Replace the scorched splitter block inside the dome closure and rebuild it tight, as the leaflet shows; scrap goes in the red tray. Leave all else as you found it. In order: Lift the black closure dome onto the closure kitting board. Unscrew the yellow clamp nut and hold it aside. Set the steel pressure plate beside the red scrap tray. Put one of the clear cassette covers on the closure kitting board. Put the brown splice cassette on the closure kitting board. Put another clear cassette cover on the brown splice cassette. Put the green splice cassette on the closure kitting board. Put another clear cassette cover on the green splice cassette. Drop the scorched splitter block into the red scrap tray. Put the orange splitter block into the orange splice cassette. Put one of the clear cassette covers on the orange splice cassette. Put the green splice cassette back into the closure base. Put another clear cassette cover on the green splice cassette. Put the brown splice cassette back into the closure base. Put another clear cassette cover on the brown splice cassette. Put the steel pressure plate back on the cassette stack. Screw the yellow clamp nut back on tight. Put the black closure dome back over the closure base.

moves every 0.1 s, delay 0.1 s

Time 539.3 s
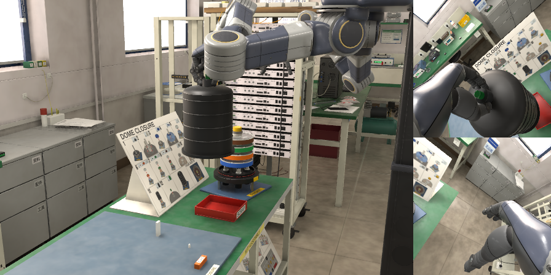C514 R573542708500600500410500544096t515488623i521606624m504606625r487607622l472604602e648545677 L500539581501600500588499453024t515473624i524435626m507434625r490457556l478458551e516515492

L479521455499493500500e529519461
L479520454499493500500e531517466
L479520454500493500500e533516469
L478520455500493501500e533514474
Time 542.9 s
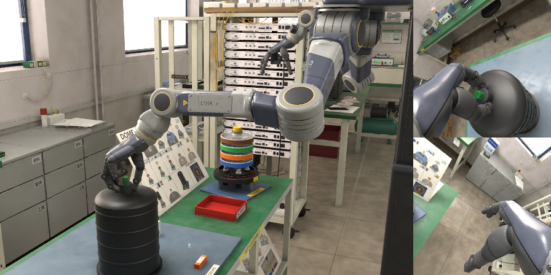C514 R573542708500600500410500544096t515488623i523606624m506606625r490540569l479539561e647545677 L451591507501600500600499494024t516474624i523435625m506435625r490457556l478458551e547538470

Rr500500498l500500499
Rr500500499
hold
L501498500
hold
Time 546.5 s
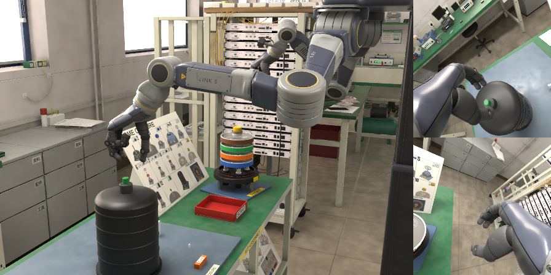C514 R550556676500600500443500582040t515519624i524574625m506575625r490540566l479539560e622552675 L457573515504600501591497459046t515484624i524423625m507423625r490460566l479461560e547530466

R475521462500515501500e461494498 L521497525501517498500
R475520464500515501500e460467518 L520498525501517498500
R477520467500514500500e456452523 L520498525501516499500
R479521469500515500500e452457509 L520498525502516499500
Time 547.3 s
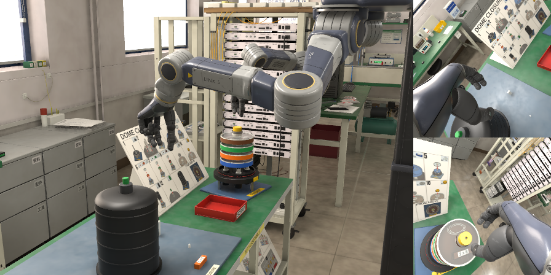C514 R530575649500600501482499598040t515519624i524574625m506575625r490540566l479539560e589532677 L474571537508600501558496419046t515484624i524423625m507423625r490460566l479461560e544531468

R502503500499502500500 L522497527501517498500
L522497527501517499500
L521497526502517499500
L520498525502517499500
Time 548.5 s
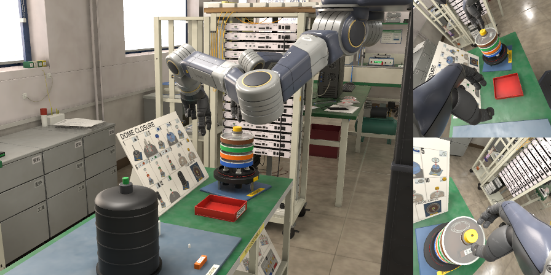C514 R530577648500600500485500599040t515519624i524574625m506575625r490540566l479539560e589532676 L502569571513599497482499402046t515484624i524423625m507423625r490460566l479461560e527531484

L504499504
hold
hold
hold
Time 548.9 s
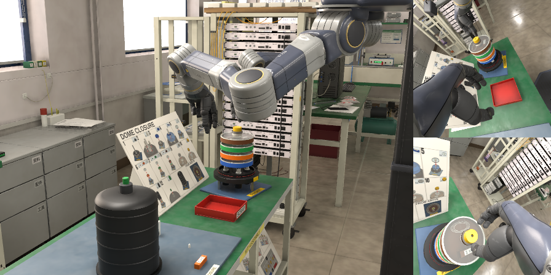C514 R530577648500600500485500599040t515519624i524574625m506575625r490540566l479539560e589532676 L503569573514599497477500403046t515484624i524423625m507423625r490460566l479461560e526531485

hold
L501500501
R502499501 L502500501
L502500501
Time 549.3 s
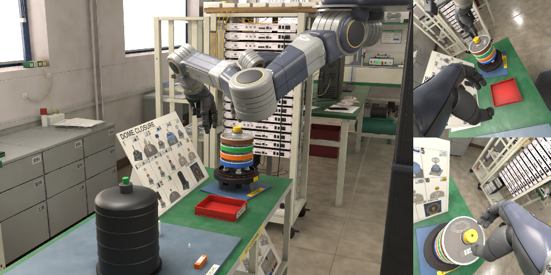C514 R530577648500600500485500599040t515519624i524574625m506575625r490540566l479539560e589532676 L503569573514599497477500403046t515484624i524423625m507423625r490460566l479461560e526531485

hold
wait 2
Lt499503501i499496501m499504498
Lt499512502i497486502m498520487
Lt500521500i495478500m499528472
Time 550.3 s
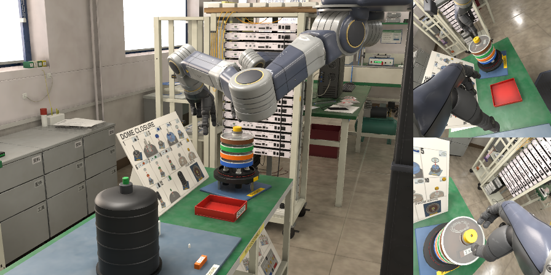C514 R531577649500600500485500599040t515519624i524574625m506575625r490540566l479539560e589532676 L503569574514599497477500403071t515511623i516395624m506456577r490460566l479461560e526531485

Lm500500497
R501501500 Lt500492501i499504501
R500507501t500506499i500497500m500497499l500500499e499496502 Lt500485501i499512501
R500513501t500501500i500499500m500498500l499500500e498492503 Lt500485498i500512501
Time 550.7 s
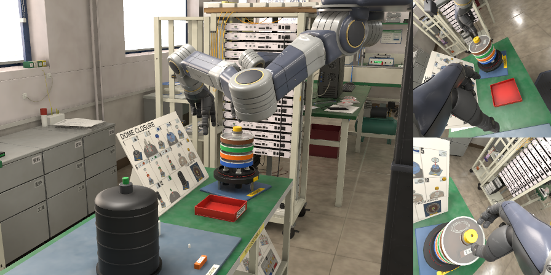C514 R530579649500600500485500599038t515521624i524574625m506574625r490540566l479539559e589532677 L503569574514599497477500403060t515503624i515402626m506456574r490460566l479461560e526531485

R500515501t500508499i500497500m500496499l500500499e499496501 Lt500488493i500509498
R500515501t500498500i500501500m500500501r500500501l500500501 Lt500488486i500510489
R501513500i500501500m500501500 Lt501490485i501512482
R501509500t500496501i500501500 Lt500497498i500506496
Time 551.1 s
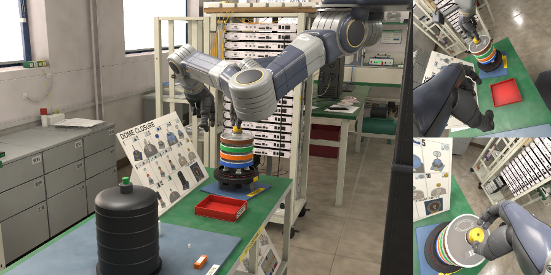C514 R530585649500600500485500599035t515522624i524573625m506572625r490540566l479539560e589532677 L503569574514599497477500403033t516486611i515419615m506456574r490460566l479461560e526531485

R501504500 Lt500493497i501506499m500500498r500500498l500500498
Lt499500499i500500499m499500500r500499500l500501500
Lt500494496i501507494m500500499r500500499l500500499
Lt500491497i501511494m500500497r500500497l501500497
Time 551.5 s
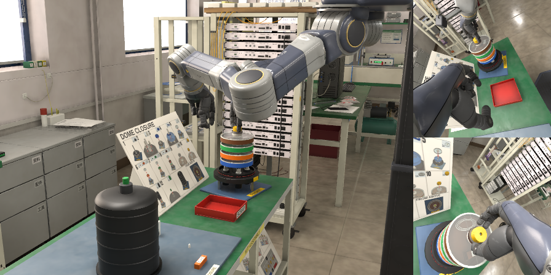C514 R530586649500600500485500599037t515521625i524573625m506573625r490540567l478539560e589532676 L503569574514599497477500403027t516482609i516424611m506456573r490460565l478461559e526531485

Lt501487498i502513496r500500497l501499497
Rt500506500i500496500m500496500 Lt500504499i500496498m500500502r500500502l500500502
Lt500510499i499489499r500500502l500500502
Rt500506500i500496500m500496500 Lt500510500r500500502l500500502
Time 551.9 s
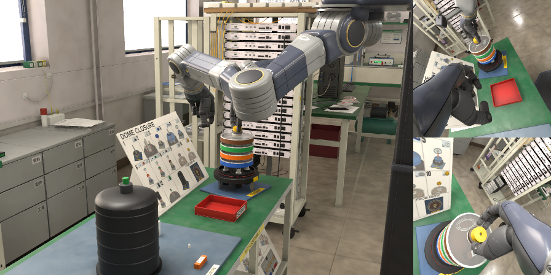C514 R530586649500600500485500599030t515525625i524570625m506570625r490540567l478539560e589532676 L503569574514599497477500403023t516480607i517427608m506456573r490460565l479461559e526531485

Rt500500499i500496500m500496500 Lr500500501l500500501
Rt500499499i500496500m500496500
Rt500499500i500496500m500501500
Rt500499500i500495500m500501500
Rt500507499i499498499m500497499r500500499l500500499
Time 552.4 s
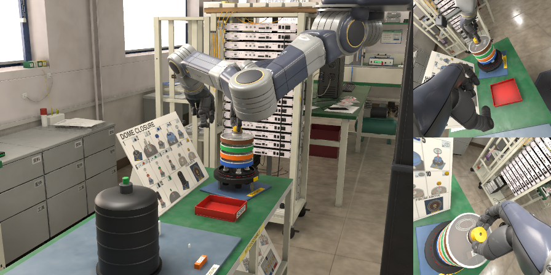C514 R530586649500600500485500599028t515524624i524565626m506568625r490540567l478539560e589532676 L503569574514599497477500403030t516484607i516422607m506456574r490460566l478461560e526531485

Rt501516497i499494498m500492498r500500497l501500497
Rt501514497
R502500500500499500500t501514497i499493498m499493498r500500497l501501497
R501500500500496500500t501515496i499492498m499492497r500500497l501501497
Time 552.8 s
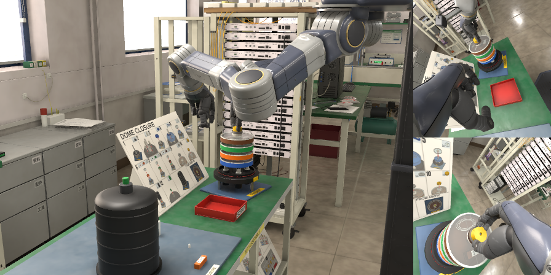C514 R530586649500600500484500599024t515526624i524565625m506566625r490540563l479539557e589532677 L503569573514599497477500403030t516484607i516422607m506456574r490460566l478461560e526531485

R501500500500492500500r500500497
R502500500500488500500t501517495i499490497m500490497r500500497l500500498
R502500500500482500500t500519495i498489497r500500497l500500498e511491512
R501500500500474501500t499521493i498487496m500489496l500500498
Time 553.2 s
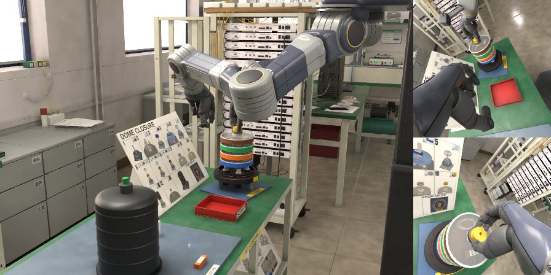C514 R530586649500600500466500594023t517527624i524565625m506565625r490540560l479540554e593530680 L504569574514599497477500403030t516484607i516422607m506456574r490460566l478461560e526531485

R500500500500466500500t499524492i498486496m500489496r500501498l500501498e524482521
R501500500500458500500
R501500500500459500500t499525492r499501499l500501499e532476521
R501500500499476500500r499501499l500501499
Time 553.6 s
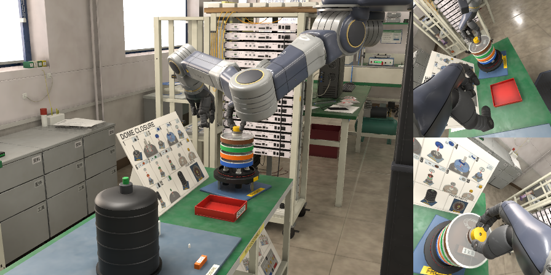C514 R530586649500600501420500560023t517526624i523565625m506565625r490541558l479541552e605521689 L504569574514599497477500403030t516484607i516422607m506456574r490460566l478461560e526531485

R501500500499492500500
hold
Rt498525492r500501499
R501500500500494501500t498523492i499488496m500490496
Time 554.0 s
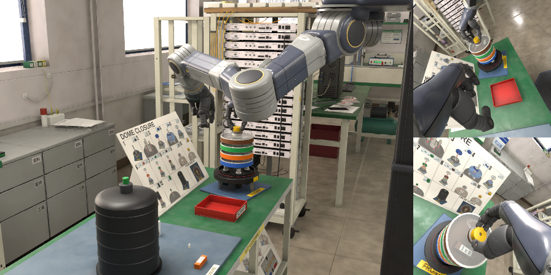C514 R530586649500600500416500554023t516526624i523564625m506565625r490541557l478542551e607520690 L503569574514599497477500403030t516484607i516422607m506456574r490460566l478461560e526531485

R501500500500474500500t498521494i499489497m500491497r500502499e516480509
R501500500500457500500t498520494i499490497
R501501500500456500500t499519495i498491498m500491497e512457509
R502501500499461500500i498492498m500492497
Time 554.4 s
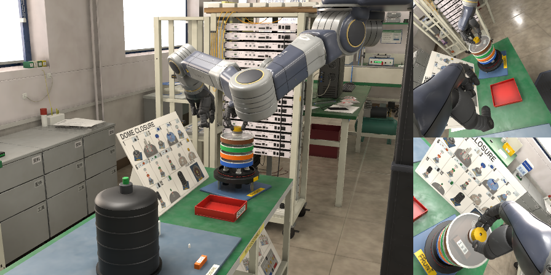C514 R530586649500600501400500505023t515526624i524564625m506565625r490543556l478542551e613507694 L504569574514599497477500403030t516484607i516422607m506456574r490460566l478461560e526531485

R502501500499467500500t499518495e482444495
R501501500500478500500e477450491
R501501500500487500500t500517495
R501501500500490500500e476469486
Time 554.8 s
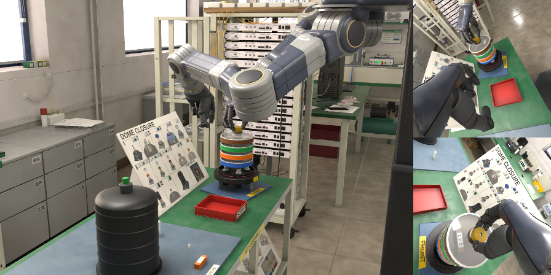C514 R530586649500600500405500469024t514526624i523564625m506565625r490543556l478542551e606486691 L503569574514599497477500403030t516484607i516422607m506456574r490460566l478461560e526531485

R500500502500491500500e484482490
R500500502500491500500e498501499
R500501500500491500500
R500500501500490500500
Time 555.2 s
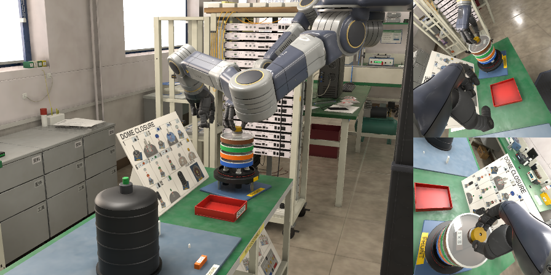C514 R530586649500600500410500457024t515526624i523564625m506565625r490543556l478542551e605484690 L503569573514599497477500403030t516484607i516422607m506456574r490460566l478461560e526531485

R500500501500490500500
R500500501500490500500i499493498
R500500501500490500500
R500500501500483500500
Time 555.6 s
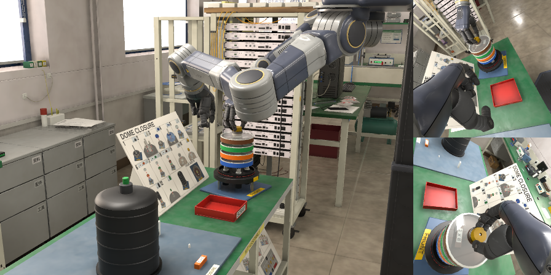C514 R530586649500600500418500443024t515526624i524564625m506565625r490543556l478542551e611496694 L504569574514599497477500403030t516484607i516422607m506456574r490460566l478461560e526531485

R500500501500471500500e503540500
R500500501500462500500
R500500501500455500500e475526491
R500500500500450500500
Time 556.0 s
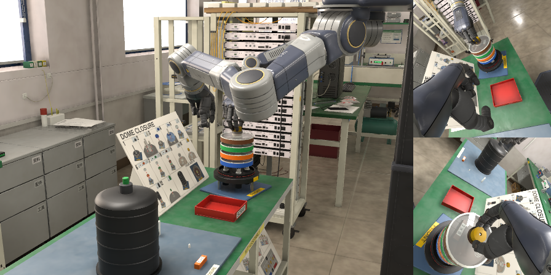C514 R530586649500600500459500409024t515526624i524565626m506565625r490543556l478542551e608511692 L504569574514599497477500403030t516484607i516422607m506456574r490460566l478461560e526531485

R499500500500448500500e451509481
R499500500500447499500
R500500499500447499500e448498472
R500500499500447500500
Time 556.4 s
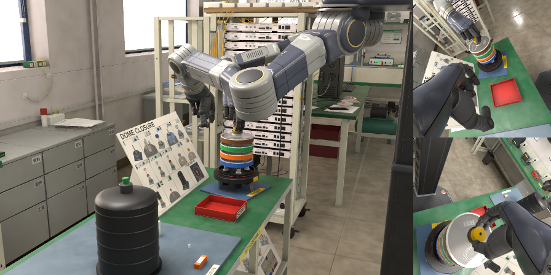C514 R530586649500600500537500407024t515526624i524565626m506565625r490543556l478542551e588512683 L504569574514599497477500403030t516484607i516422607m506456574r490460566l478461560e526531485

R500500499501446500500e457494468
R500500499501447500500
R500500499501447499500e467492469
R500500499501449499500
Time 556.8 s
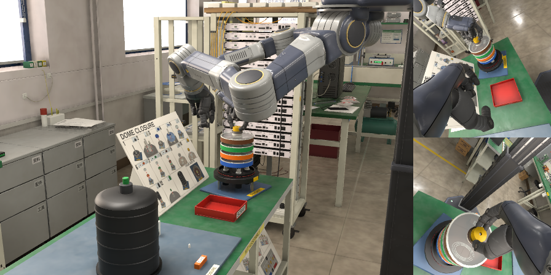C514 R530586649500600500593500462024t515526624i524565626m506566625r490543556l478542551e573509671 L504569574514599497477500403030t516484607i516422607m506456574r490460566l478461560e526531485

R500499498500467500500
R500500498500488500500
R501500499
hold
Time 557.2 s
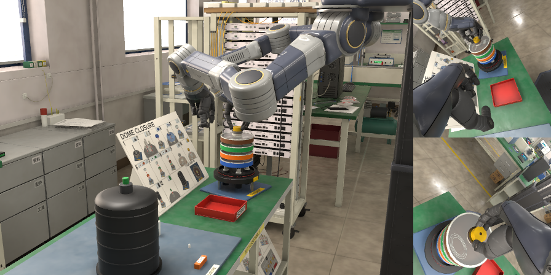C514 R530586649500600500600500491024t515527624i524565626m506566625r490543556l478542551e570508668 L504569574514599497477500403030t516484607i516422607m506456574r490460566l478461560e526531485

Rt499513497i499493498m500493497
Rt500505499i500497499m500497499
Rt500499500i500501500m500501500
Rt500498500i500502500m500502500
Rt500497500i499503500m500503500
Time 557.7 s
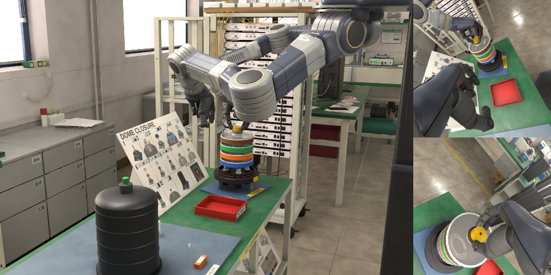C514 R530586649500600500600500491027t515525624i524567626m506568625r490543556l478542551e570508668 L503569574514599497477500403030t516484607i516422607m506456574r490460566l478461560e526531485

Rt500496500i500503500m500503500
Rt500498500i500503500
Rm500502500
R502499500i500502500r500499502l500498504
Ri500501500r500498506l500499503
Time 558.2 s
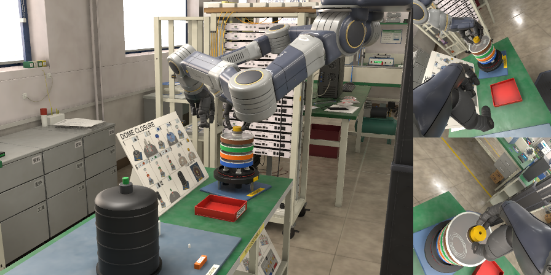C514 R530586649500600500600500491034t515522624i524571626m507571625r490543556l478542551e570508668 L503569573514599497477500403030t516484607i516422607m506456574r490460566l478461560e526531485

Rr500499504l501498506e500508499
Rr500497504l501499504e502513500
R502500500500514500500r500498504l501499504
R502500500500536500500l500500502e512509511
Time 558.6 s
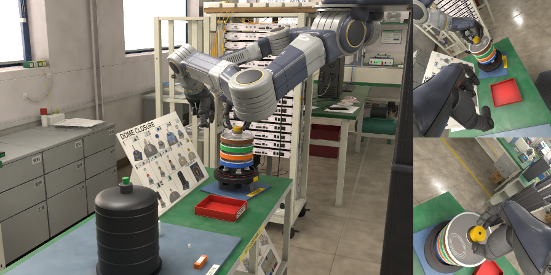C514 R530586649500600500599500488034t515522624i524572626m507572625r490540562l479539557e571512669 L503569573514599497477500403030t516484607i516422607m506456574r490460566l478461560e526531485

R502500501500549500500
R502500501500552501500r500501502l500500501e526510524
R502499500500552501500
R502499500500553501500
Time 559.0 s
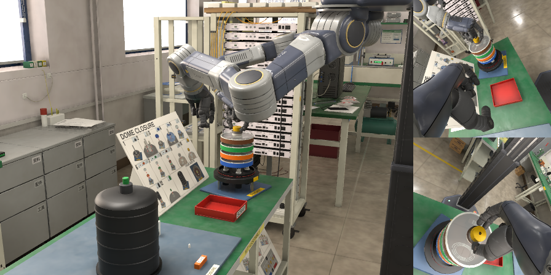C514 R530586649500600501566501425034t515522624i524572626m507572625r490540565l479539559e584516679 L503569574514599497477500403030t516484607i516422607m506456574r490460566l478461560e526531485

R502499500499553501500
R501499500499553501500e548510522
R501499500500553500500
R502499499500553500500e547500515
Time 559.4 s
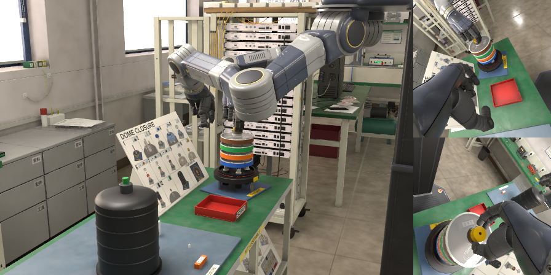C514 R530586649500600501490501400034t515522624i524572626m507572625r490540566l479539560e605521689 L504569574514599497477500403030t516484607i516422607m506456574r490460566l478461560e526531485

R501499499500549501500
R501499499500543501500e527482510
R501500499500539501500e508456510
R501500499500531501500e494449506
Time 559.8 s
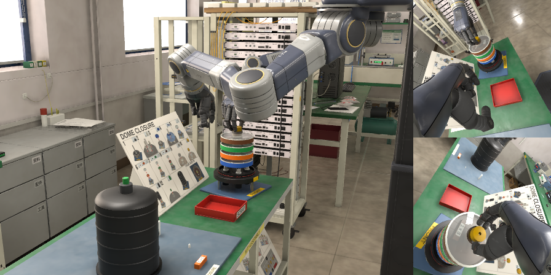C514 R530586649501600501427501431034t515522624i524572626m507572625r490540566l479539560e617510694 L504569574514599497477500403030t516484607i516422607m506456574r490460566l478461560e526531485

R501499499500522501500e488459501
R501500499500518500500e484463497
R502500499500517500500e481468494
R502499498499517500500
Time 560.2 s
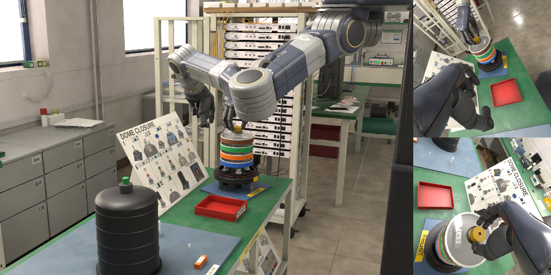C514 R530587649501600501408501460034t515522624i524572626m506572625r490540566l479539560e610493693 L503569574514599497477500403030t516484607i516422607m506456574r490460566l478461560e526531485

R502499498499518500500
R502500499500525500500
R501500501501534500500e511551501
R500499501501540501500
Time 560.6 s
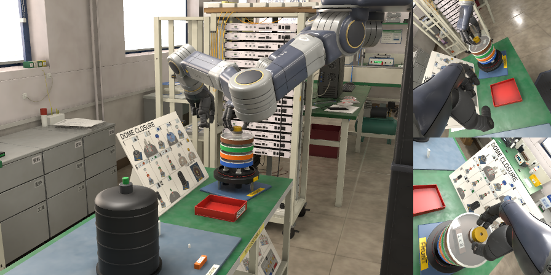C514 R530586649501600500400501493034t515522624i524572626m507572625r490540566l479539560e615507694 L504569574514599497477500403030t516484607i516422607m506456574r490460566l478461560e526531485

R499499500501546501500e485547489
R499499500500551500500e469540483
R500499499500553500500
R501500499501554499500e455531472
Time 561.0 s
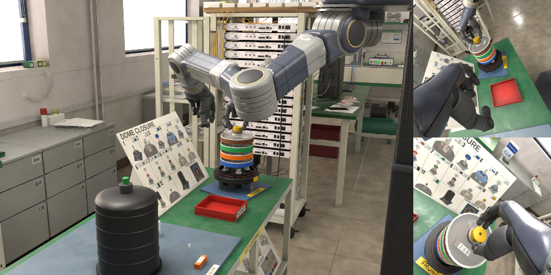C514 R530586649499600499420500560034t515522624i524572626m506572625r490540566l479539560e605526687 L504569574514599497477500403030t516484607i516422607m506456574r490460566l478461560e526531485

R502501500501554499500
R502500499501548499500e464522469
R503501498501528499500
R503501499501509499500
